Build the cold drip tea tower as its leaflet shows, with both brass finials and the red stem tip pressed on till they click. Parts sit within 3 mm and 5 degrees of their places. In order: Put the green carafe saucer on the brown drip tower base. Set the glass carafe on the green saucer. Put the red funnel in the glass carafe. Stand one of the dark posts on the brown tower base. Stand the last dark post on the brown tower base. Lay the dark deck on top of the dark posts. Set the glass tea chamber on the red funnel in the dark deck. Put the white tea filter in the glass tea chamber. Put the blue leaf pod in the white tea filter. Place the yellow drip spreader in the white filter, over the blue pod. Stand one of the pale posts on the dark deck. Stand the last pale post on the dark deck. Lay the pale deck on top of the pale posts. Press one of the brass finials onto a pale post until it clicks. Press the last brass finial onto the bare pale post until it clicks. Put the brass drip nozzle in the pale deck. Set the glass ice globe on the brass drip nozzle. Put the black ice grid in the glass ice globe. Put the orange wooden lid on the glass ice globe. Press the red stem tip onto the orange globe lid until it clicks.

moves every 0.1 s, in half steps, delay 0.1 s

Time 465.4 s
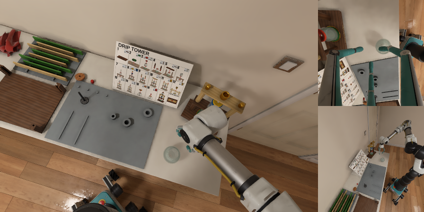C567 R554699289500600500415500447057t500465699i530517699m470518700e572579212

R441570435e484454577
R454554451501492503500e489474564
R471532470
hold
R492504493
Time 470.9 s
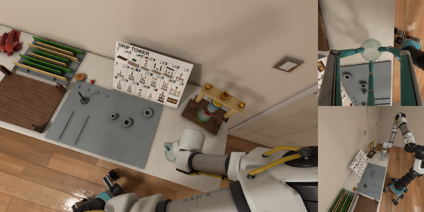C567 R544715277500600500419500441051t500469698i528516699m472516699e560557246

Re469488555
Re473492550
hold
Re480496537
hold
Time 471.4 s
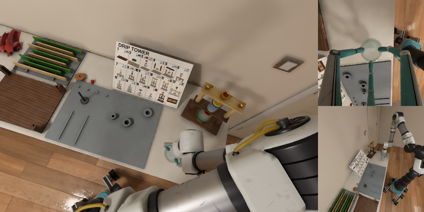C567 R544715277500600500419500441051t500469698i528516699m472516699e555553254

Re481500534
hold
Re484502530
hold
hold
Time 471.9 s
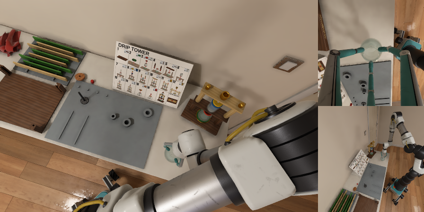C567 R544715277500600501419500441051t500469698i528516699m472516699e552553259

hold
hold
Re496506516
hold
hold
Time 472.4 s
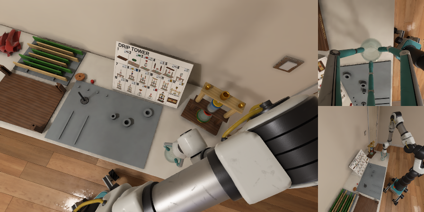C567 R543715277499600501419500441051t500469698i528516699m472516699e551553261

R500498496
hold
hold
Rt500510498i484491496m517490495
Re510512497
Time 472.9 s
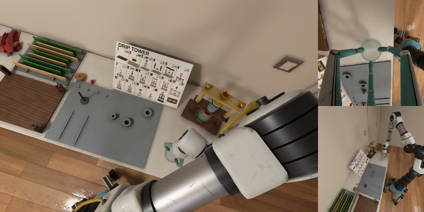C567 R544715277500600500419500441051t500469698i528516699m472516699e550553262

hold
Re514514490
R508488501498502499500
R515468512498504499500
R528440528498508499500e515474431
